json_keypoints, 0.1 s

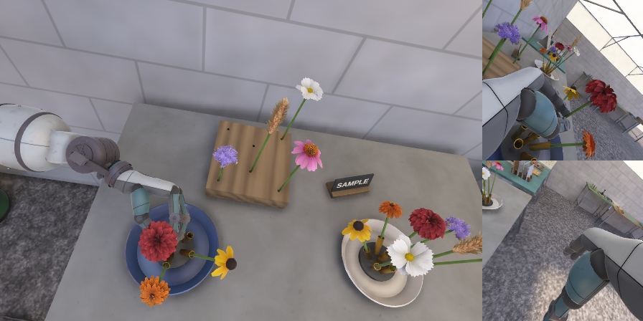R 690 68 1269, 0 0 -100, 100 0 0, 119, tips 21 -14 152, 30 130 154, 6 130 155. L 628 494 989, 58 -77 -26, -81 -58 -7, 2, tips 21 -44 153, 30 -65 155, 5 -66 155. Base. Camera 744 377 1567, -5 53 -85, 94 31 14
{"right": {"points": [690.5, 68.2, 1389.2, 620.8, 68.2, 1269.3, 759.8, 68.1, 1269.1], "thumb": [21.3, -13.6, 151.9], "index": [30.0, 129.6, 153.6], "middle": [5.7, 130.2, 154.5]}, "left": {"points": [558.5, 586.8, 1020.7, 619.2, 487.9, 988.3, 636.7, 500.5, 989.7], "thumb": [21.2, -43.7, 153.2], "index": [29.7, -65.1, 154.8], "middle": [5.4, -66.5, 154.7]}, "base": [0.0, 0.0, 0.000]}

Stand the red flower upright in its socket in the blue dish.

{"right": {"points": [690.3, 68.1, 1390.2, 620.8, 68.2, 1270.2, 759.8, 68.1, 1270.2]}, "left": {"points": [558.3, 588.4, 1015.3, 619.8, 490.1, 982.7, 636.0, 501.8, 984.1], "thumb": [22.3, -49.4, 151.7], "index": [29.4, -62.2, 153.7], "middle": [5.6, -64.4, 153.8]}, "base": [0.0, 0.2, 0.000]}
